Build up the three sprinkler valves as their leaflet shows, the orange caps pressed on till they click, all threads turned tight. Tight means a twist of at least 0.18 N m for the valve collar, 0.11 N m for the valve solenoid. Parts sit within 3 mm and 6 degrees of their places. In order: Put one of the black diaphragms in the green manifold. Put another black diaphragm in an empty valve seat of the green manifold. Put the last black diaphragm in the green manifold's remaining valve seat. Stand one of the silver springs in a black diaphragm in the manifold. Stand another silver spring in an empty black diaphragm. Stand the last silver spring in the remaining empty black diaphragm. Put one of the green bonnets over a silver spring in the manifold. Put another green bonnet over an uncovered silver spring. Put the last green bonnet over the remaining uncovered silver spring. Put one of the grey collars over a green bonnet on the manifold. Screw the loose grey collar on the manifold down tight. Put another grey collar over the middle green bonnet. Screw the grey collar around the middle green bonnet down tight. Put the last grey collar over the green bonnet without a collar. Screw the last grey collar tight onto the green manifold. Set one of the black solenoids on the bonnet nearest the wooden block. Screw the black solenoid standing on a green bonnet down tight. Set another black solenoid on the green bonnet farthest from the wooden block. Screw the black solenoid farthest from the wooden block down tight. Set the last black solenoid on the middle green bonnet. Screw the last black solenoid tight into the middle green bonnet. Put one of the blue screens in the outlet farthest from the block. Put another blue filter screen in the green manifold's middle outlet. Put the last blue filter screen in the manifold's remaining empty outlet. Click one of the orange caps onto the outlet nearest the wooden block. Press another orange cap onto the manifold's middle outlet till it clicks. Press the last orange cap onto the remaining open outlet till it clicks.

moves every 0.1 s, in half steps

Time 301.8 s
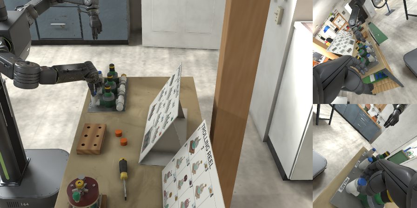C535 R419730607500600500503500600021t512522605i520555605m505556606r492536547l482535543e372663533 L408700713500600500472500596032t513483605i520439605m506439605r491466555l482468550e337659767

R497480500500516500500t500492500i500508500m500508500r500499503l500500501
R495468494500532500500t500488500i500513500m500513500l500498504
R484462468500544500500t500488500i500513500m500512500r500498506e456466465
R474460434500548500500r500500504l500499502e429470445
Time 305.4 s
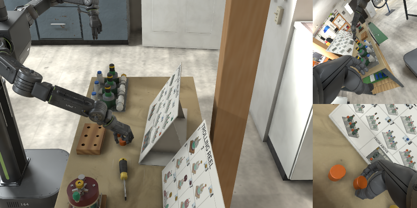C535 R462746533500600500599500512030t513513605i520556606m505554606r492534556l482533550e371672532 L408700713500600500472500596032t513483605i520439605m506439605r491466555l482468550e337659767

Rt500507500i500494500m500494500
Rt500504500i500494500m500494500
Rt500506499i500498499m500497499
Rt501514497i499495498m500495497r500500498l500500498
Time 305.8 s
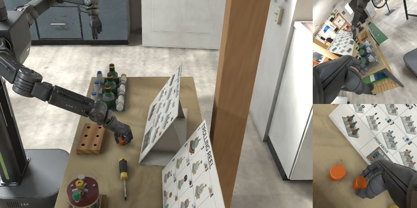C535 R462746533500600500599500512026t512514605i520554606m506551606r492534556l482533550e371672532 L408700713500600500472500596032t513483605i520439605m506439605r491466555l482468550e337659767

Rt502521495i498493497m499493496l501500498
Rt502521495i498491497m499491496r500500497
R498496503t502521495i498488497m499489496l501500498
R499484502500498500500r500500498
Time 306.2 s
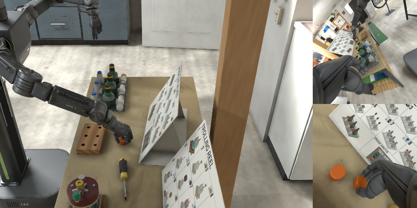C535 R462746533500600500599500512024t513516605i520554606m505551606r492534553l483533548e371672532 L408700713500600500472500596032t513483605i520439605m506439605r491466555l482468550e337659767

R496470505500496500500i499488496m500490495r500500498l500500498
R487448521500492500500
R474432543500488500500r500500498l500500498
R459424566500482500500
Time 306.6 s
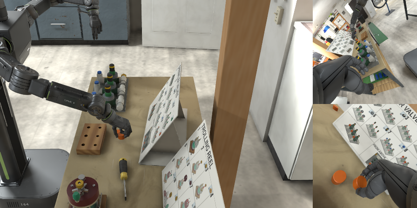C535 R460738537500600500599500517024t513516605i521554605m505551605r492533550l482533546e369667530 L408700713500600500472500596032t513483605i520439605m506439605r491466555l482468550e337659767

R449424587500480500500r500500498l500501498e453458466
R442428599500480500500e456472468
R439432604502480501500e462474474
R438436608502480501500m499491496r500501499l500501499
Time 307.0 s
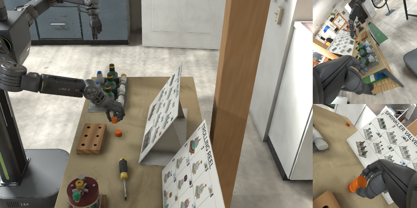C535 R451727552500600499596500527023t513516605i521553605m505551605r492533549l482534544e362661525 L408700713500600500472500596032t513483605i520439605m506439605r491466555l482468550e337659767

R437440610502480501500
R434444613502480501500
R434448613502478501500
R433454615502478501500r499501499
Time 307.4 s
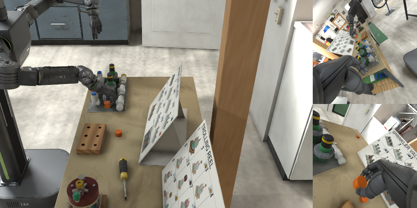C535 R442718569500600500593500538023t512516605i521554605m504550605r492534548l482535543e358657523 L408700713500600500472500596032t513483605i520439605m506439605r491466555l482468550e337659767

R435460616502478501500e504478505
R434468618502480501500e513476512
R432474619500480500500e521474518
R430490620500478500500e529480524
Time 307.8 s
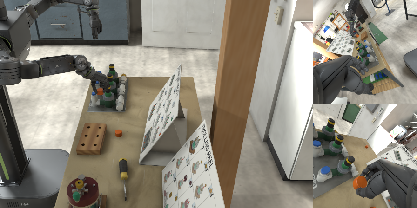C535 R431713588501600499588500548023t512516605i521554605m504550605r491535547l482535543e359654524 L408700713500600500472500596032t513483605i520439605m506439605r491466555l482468550e337659767

R432506616500478500500
R440534602502480501500
R451556583502482501500
R467560555502486501500
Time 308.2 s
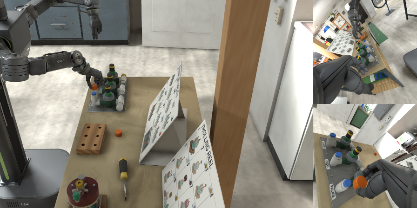C535 R423719604500600499582500557023t512516605i521554605m504550605r491535547l482535543e365653528 L408700713500600500472500596032t513483605i520439605m506439605r491466555l482468550e337659767

R480552530502488501500
R489534512
hold
hold
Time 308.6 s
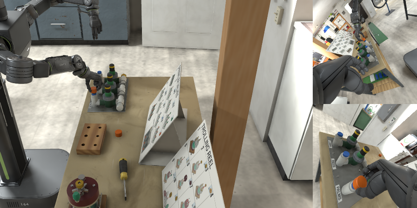C535 R421724607500600500580500560023t512516605i521554605m504550605r491535547l482535543e367656530 L408700713500600500472500596032t513483605i520439605m506439605r491466555l482468550e337659767

hold
hold
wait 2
Ri497488496r500501499
hold
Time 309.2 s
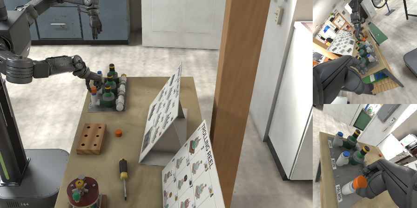C535 R421724606500600500580500560023t512516605i520554605m504550605r491536547l482535543e367656530 L408700713500600500472500596032t513483605i520439605m506439605r491466555l482468550e337659767

hold
R498500499t503530490i498483494m500487494
R500502497t504537486i497480492m500484492
R498504496t504537485
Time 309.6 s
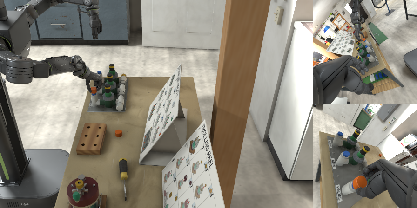C535 R421725606500600500580500560023t512517605i519554606m506551606r491536547l482535543e367656530 L408700713500600500472500596032t513483605i520439605m506439605r491466555l482468550e337659767

R497508498t504537485i497479491m499483491
R497512498
R498514499
R498514499
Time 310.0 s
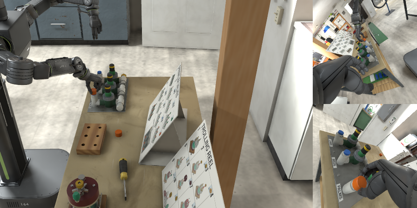C535 R421727606500600500580500560020t507517604i526550605m509551606r491536547l482535543e368657530 L408700713500600500472500596032t513483605i520439605m506439605r491466555l482468550e337659767

R498514499t510537485i491481492
R497514500t513537485m495482490
R497516500
R498516499t513538484i494480491
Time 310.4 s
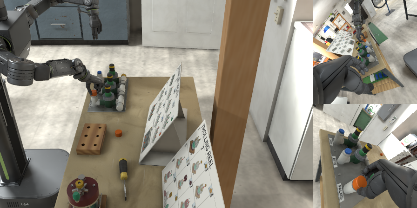C535 R421729606500600500580500560022t511517605i522553606m506551606r491536547l482535543e368659530 L408700713501600500472500596032t513483605i520439605m506439605r491466555l482468550e337659767

R498516499
R498514499e505502504
R496514499t502538484i503480492m499485492e505504504
Rt499538485e507502508
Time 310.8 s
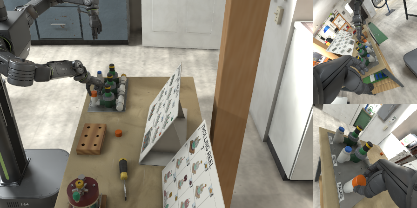C535 R422730605501600500580500560022t521516605i517553606m506549604r491536547l482535543e368659530 L408700713501600500472500596032t513483605i520439605m506439605r491466555l482468550e337659767

R495512504t497538485i502479491m499486493
Ri499480492m498485492
hold
R496510502500500500500
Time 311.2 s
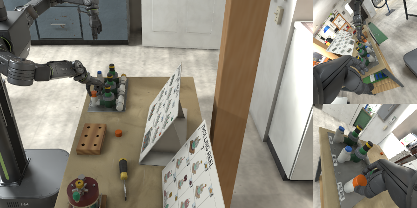C535 R421731606500600500580500560019t518517605i521554606m501543602r491536547l482535543e369659531 L408700713501600500472500596032t513483605i520439605m506439605r491466555l482468550e337659767

Rt500537485i496478491m503492496
hold
hold
R494504505500496500500t498524493i495488496m501494496
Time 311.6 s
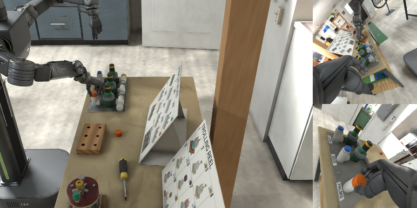C535 R422731605500600500580500559020t519516605i525553606m504544603r491536547l482535543e369659531 L408700713500600500472500596032t513483605i520439605m506439605r491466555l482468550e337659767

R492500507500494500500t499505500i497498500m499498499
Rt500499500i499501500m499500500
R494500505t500499500i500501500m499501500
R495500504t501499499i500502499m499501499
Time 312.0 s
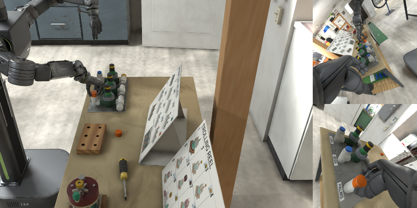C535 R421731606500600500579500561025t518514605i523556606m502546603r491536547l482535543e369659531 L408700713500600500472500596032t513483605i520439605m506439605r491466555l482468550e337659767

Rt501499500i500503500m499502500
R496496502t499496500i499508500m499512501r500499502l500500501
R496490502t497492500i498512500m501522502r500499503l501498503
R497480500t496492500i498512500m501525501r500500504l500498505
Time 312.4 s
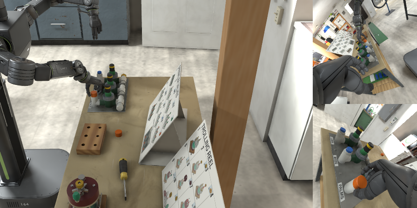C535 R421730606500600500579500561043t516508605i522566606m502562605r492535549l482534545e369658531 L408700713501600500472500596032t513483605i520439605m506439605r491466555l482468550e337659767

R496468495t496497499i498508499m503514500r500500504l500499503
R483450475t497501500m503504500
R469438450i499501500l500500501
R474444417r500500502
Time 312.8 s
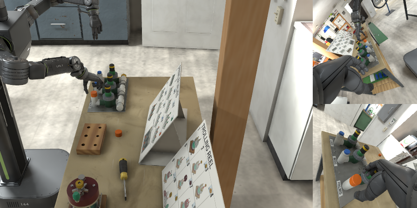C535 R419722602501600500579500561051t513508605i520571605m505571605r492535552l482533548e364656527 L408700713500600500472500596032t513483605i520439605m506439605r491466555l482468550e337659767

R493460388l501500501
R519484373l501500501
R541504366r500500501l500500501
R557520371500502500500l500500501
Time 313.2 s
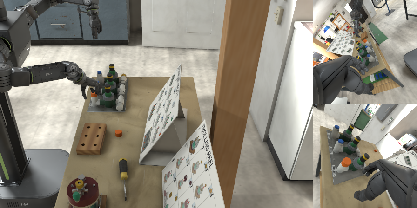C535 R422720582500600500579500561050t513508605i520571606m505570605r492535554l482533549e351658519 L408700713501600500472500596032t513483605i520439605m506439605r491466555l482468550e337659767

R567530375r500499501l500500501
R572538382
R578542386
R585548394498502499500
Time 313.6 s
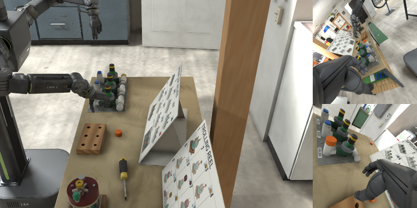C535 R434726564500600501579500561050t513508605i520571606m505570605r492534555l482533550e351662518 L408700713501600500472500596032t513483605i520439605m506439605r491466555l482468550e337659767

R591554400
R594556415
R592556431
R576548454
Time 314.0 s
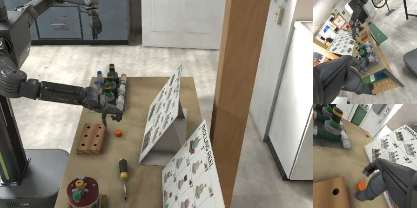C535 R449735550499600501580500560050t513508605i520571606m505570605r492534555l482533550e361667524 L408700713501600500472500596032t513483605i520439605m506439605r491466555l482468550e337659767

R555536473
R531522488
R512510497498502499500
hold
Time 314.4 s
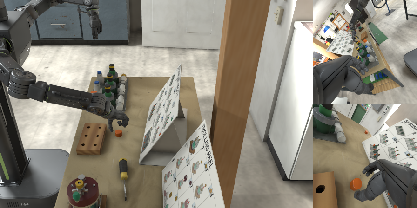C535 R455739548500600500580500560050t513508605i520571606m505570605r492534555l482533550e367671529 L408700713501600500472500596032t513483605i520439605m506439605r491466555l482468550e337659767

hold
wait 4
R499498502
hold
hold
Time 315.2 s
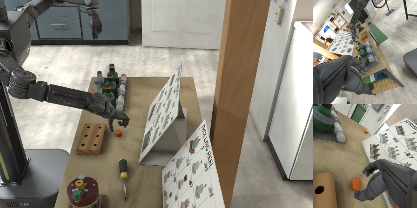C535 R455739548500600500580500560050t513508605i520571606m505570605r492534555l482533550e367671529 L408700713500600500472500596032t513483605i520439605m506439605r491466555l482468550e337659767

R499506502t500504500i500496500m500495500
R499514502
R497522500t500504500i500496500m500495500
R497526500t500504500i500495500m500495500
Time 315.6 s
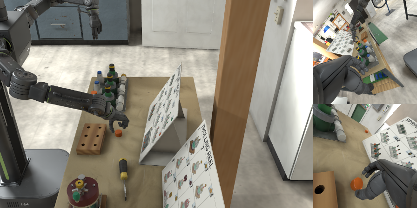C535 R455741548500600500580500560042t513512605i520567606m505565605r492534555l482533550e367672529 L408700713500600500472500596032t513483605i520439605m506439605r491466555l482468550e337659767

R496530502t500504500i500495500m500495500e508514509
R497528500t500504500i500494500m500495500e510512510
R497520500t500505500i500494500m500495500
R497512500t500505500i500493500m500495500
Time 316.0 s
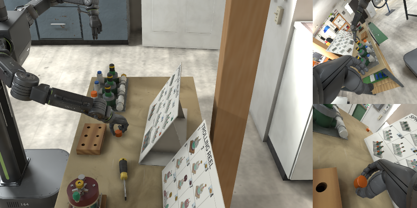C535 R455745548500600500580500560030t513517605i520559606m505559605r492534555l482533550e368674530 L408700713500600500472500596032t513483605i520439605m506439605r491466555l482468550e337659767

Rt500505500i500493500m500495500
Rt500500499i500498499m500498500
Rt500508498i499496498m500498499
Rt501515497i499493498m500496498r500500498l500500498
Rt502520495i499491498m500493497l501500498
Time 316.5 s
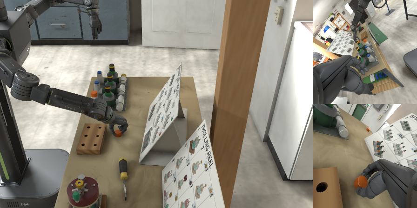C535 R455746548500600500580500560026t513518604i520557605m505557605r492534555l482533549e369674530 L408700713500600500472500596032t513483605i520439605m506439605r491466555l482468550e337659767

Rr500500498
Ri499490497m500492497r500500498l501501498
Rr500500498
R497496500r500500498l500500498
R497484500
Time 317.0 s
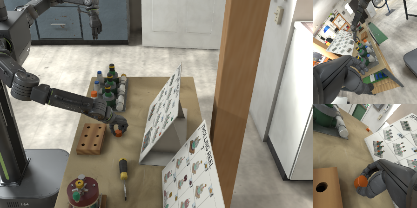C535 R455746548500600500580500560025t513519604i521557605m505556605r492534551l482534546e368674530 L408700713500600500472500596032t513483605i520439605m506439605r491466555l482468550e337659767

R493470502t502518495r500500498l500500498
R472450514
R449434529
R427428553r500501498l500501498
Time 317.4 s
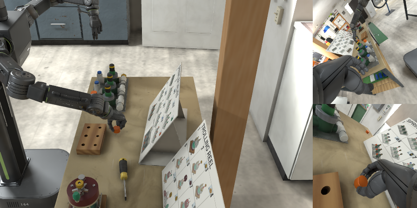C535 R452739550500600500580500560025t513519604i521557605m505557605r492534549l482534545e365670527 L408700713500600500472500596032t513483605i520439605m506439605r491466555l482468550e337659767

R416428575e440442461
R415436596
R418444608
R421452618r500501499l500501500e478480489
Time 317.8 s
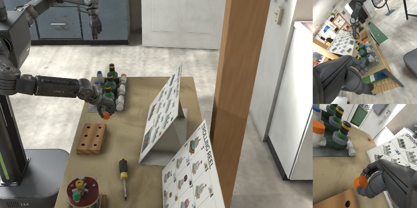C535 R439729563501600499580500560025t513519604i521557605m505557605r492535548l482534543e356662521 L408700713500600500472500596032t513483605i520439605m506439605r491466555l482468550e337659767

R426458622e491486496
R429462627e505488504
R435468629e521482513
R439472631e537478524
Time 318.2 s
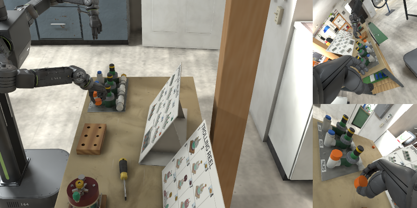C535 R428723582500600499580500559025t513519604i521557605m505557605r492536547l482535543e355659521 L408700713500600500472500596032t513483605i520439605m506439605r491466555l482468550e337659767

R443476635e551478535
R449482637e565478547
R454486637e575482560
R462494640e586488575
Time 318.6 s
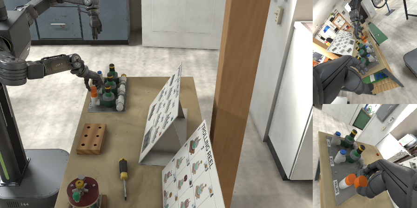C535 R420720604500600499580500560025t513519604i521557605m505557605r492536547l482535543e364656528 L408700713500600500472500596032t513483605i520439605m506439605r491466555l482468550e337659767

R469500641e589492585
R485510635e589498595
R501518624e583508600
R512522595t503518495i498490497e562512581
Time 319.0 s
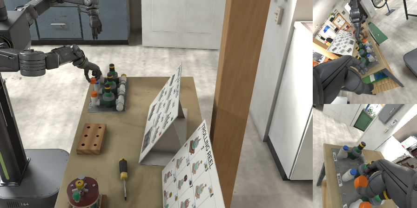C535 R417721626500600499580501560025t513519604i521557605m505557605r492536547l482535543e379655542 L408700713500600500472500596032t513483605i520439605m506439605r491466555l482468550e337659767

R515522563
R512514531
hold
hold
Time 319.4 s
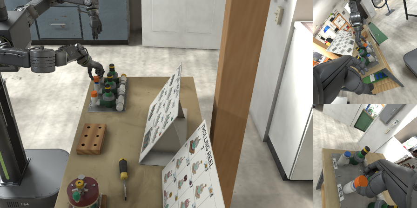C535 R419724634500600499580501560025t514519604i520557605m505556605r492536547l482535543e384656550 L408700713500600500472500596032t513483605i520439605m506439605r491466555l482468550e337659767

R500500500
hold
hold
hold
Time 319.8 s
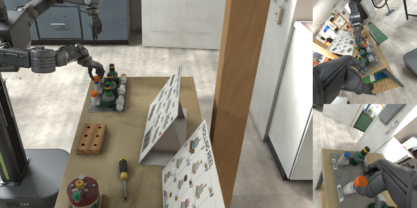C535 R420724634500600500580500560025t514519604i520557605m505556605r492536547l482535543e384657550 L408700713500600500472500596032t513483605i520439605m506439605r491466555l482468550e337659767

hold
R498498496
hold
R498500496
R498500496
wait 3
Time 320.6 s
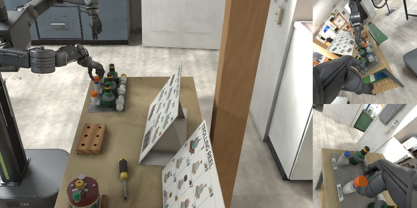C535 R420724634500600500580500560025t514519604i520557605m505556605r492536547l482535543e384657549 L408700713500600500472500596032t513483605i520439605m506439605r491466555l482468550e337659767

Rt502527491i498485496m499488496
R497502498t503534486i497481494m499485494
R497504498
R498508499t503535485i497480493m500484493
R498512499
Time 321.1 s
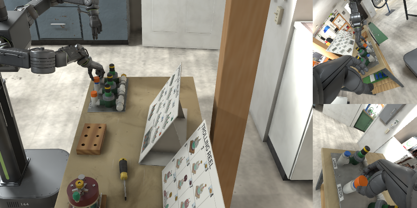C535 R420725634500600500580500560023t514520604i520557606m504556605r492536547l482535543e384657549 L408700713500600500472500596032t513483605i520439605m506439605r491466555l482468550e337659767

R498514499
R497514498
R497514498
R497514498
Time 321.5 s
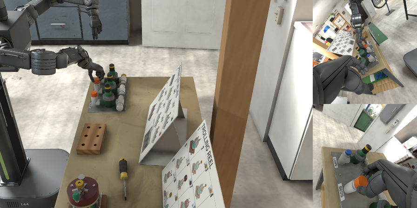C535 R420727634500600500580500560023t513520604i521556606m505556605r492536547l482535543e384659550 L408700713500600500472500596032t513483605i520439605m506439605r491466555l482468550e337659767

R498516499
R498516499
R498516499
R498514499
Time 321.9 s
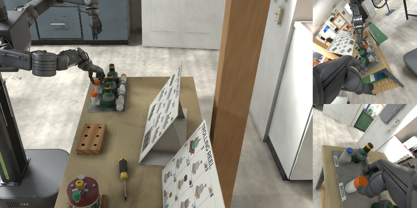C535 R420730634500600500580500560023t513520604i521556606m505556605r492536547l482535543e385661550 L408700713500600500472500596032t513483605i520439605m506439605r491466555l482468550e337659767

R497514498
R498514496
hold
R500512497
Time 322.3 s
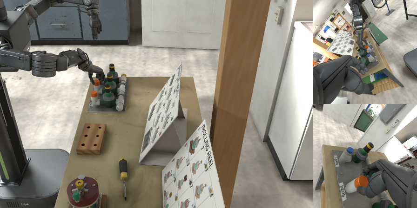C535 R420730634500600500580500560023t513520604i521556606m505556605r492536547l482535543e385661550 L408700713501600500472500596032t513483605i520439605m506439605r491466555l482468550e337659767

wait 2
R500504497500498500500t503527490i497485495m500488495
R500500497500496500500t501510498i499495499m500496499
R500498497t500499500i500501500m500501500
Rt500499500
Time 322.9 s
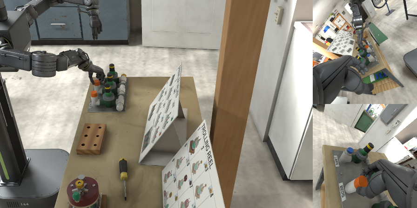C535 R420730634500600500579500561027t513517605i521557606m505556605r492536547l482535543e384661550 L408700713500600500472500596032t513483605i520439605m506439605r491466555l482468550e337659767

R497500498500498500500t500499500i500502500m500502500
Rt500499500i500502500m500503500
R497496498t499496500i500506500m500506500r500499501l500499501
R497492498t499491499i500511499m500511500r500498503l500500502
R498482496500502500500t500491500i500511500m500511501r500499505l500499503
